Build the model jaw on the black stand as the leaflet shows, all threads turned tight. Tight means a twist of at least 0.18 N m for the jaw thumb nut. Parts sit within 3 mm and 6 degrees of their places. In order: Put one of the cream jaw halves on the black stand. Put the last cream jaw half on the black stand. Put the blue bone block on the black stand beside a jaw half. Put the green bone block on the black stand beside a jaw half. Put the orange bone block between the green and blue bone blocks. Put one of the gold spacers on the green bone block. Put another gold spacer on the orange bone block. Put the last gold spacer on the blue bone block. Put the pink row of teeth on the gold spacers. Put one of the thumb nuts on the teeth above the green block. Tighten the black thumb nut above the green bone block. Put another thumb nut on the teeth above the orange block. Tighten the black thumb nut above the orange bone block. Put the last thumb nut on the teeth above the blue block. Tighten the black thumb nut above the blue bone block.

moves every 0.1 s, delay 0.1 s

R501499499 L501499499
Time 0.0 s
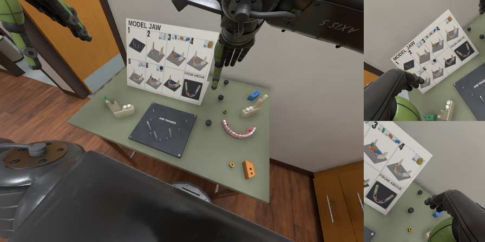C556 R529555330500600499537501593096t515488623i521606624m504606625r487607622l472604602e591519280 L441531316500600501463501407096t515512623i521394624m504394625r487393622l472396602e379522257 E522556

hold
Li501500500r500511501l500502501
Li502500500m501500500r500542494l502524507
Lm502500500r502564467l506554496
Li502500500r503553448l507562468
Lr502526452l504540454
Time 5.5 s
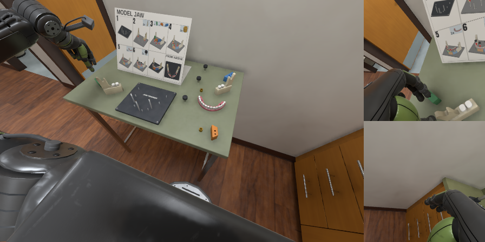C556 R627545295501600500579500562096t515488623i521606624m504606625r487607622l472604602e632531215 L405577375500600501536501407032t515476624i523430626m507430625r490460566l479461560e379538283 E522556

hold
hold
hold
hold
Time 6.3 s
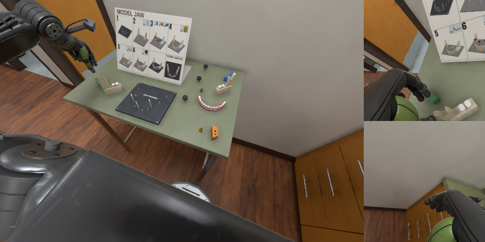C556 R627545294500600500579500562096t515488623i521606624m504606625r487607622l472604602e632531215 L405578375500600501536501407032t515476624i523430626m507430625r490460566l479461560e379538284 E522556

L501517501
L500511500
L500503500500500500500
hold
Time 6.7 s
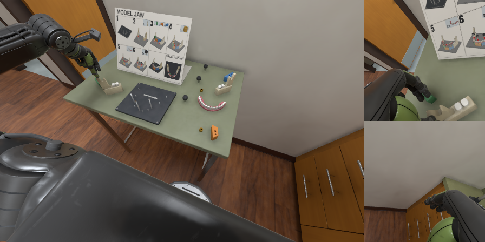C556 R627545294500600500579500562096t515488623i521606624m504606625r487607622l472604602e632531215 L405586376500600501536501407032t515476624i523430626m507430625r490460566l479461560e379538284 E522556

hold
L501507498t501496499i500503499m499502499
L501517497t501487497i500507498m499506498r500500498l500500498
L500523497t501495499i500503499m500502499r500500499l500500499
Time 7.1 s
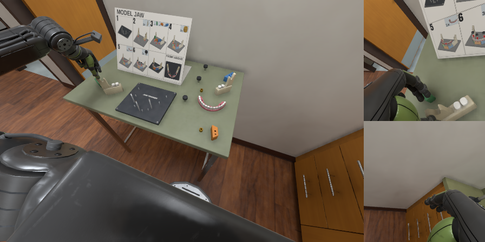C556 R627545294500600500579500562096t515488623i521606624m504606625r487607622l472604602e632531215 L405587376499600501536501407031t515476624i523430626m507430625r490460566l479461560e379538284 E522556

L500525497t501488497i500506499m500505499r500500498l501500498
L500523498t499504502i500499501m500501502r500500501l501500501
L500518499t500496500i500502500m500502500r500500499l501500500
L500510499t499506502i500498501m500498501r500500501l500500501
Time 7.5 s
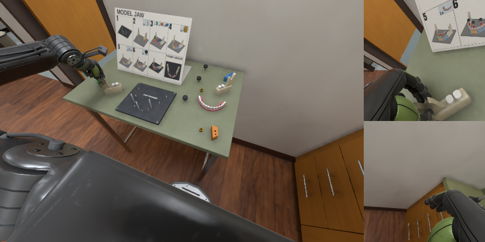C556 R627545294500600500579500562096t515488623i521606624m504606625r487607622l472604602e632531215 L405598375499600501536501407017t515467623i523436625m506435625r490460565l479461559e379538284 E522556

Lt500504501m500499500r500500501
hold
Lt500496500i500505500m500504500
Lt500495500
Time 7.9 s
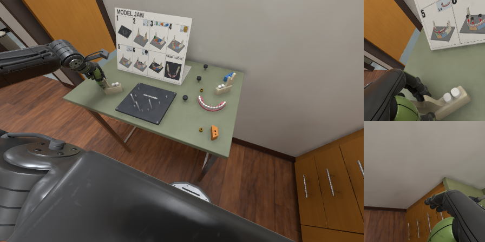C556 R627545294500600500579500562096t515488623i521606624m504606625r487607622l472604602e632531215 L405600375499600501536501407022t515471624i523435625m506434625r490460566l479461559e379539284 E522556

Lt500495500i500505500m500504500
Lt500496500i500505500m500504500
Lt500496500m500504500
Li500501500m500504500
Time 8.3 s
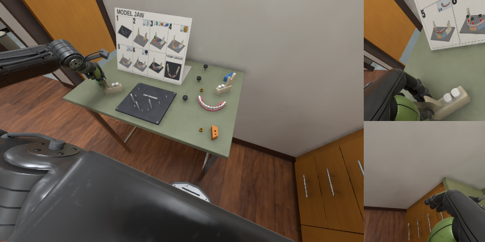C556 R627545294500600500579500562096t515488623i521606624m504606625r487607622l472604602e632531215 L405600375499600501536501407011t515466624i524440626m506439625r490460566l479461559e379539284 E522556

Lt500496499i500503499m500501500
Lt501485495i499509497m500505497r500500498l500500498
Lt503476490i498514495m499510495r500500497
Lt503474488i497515494m499512494l501500497
Lt503473488i497515494m499512494r500500497
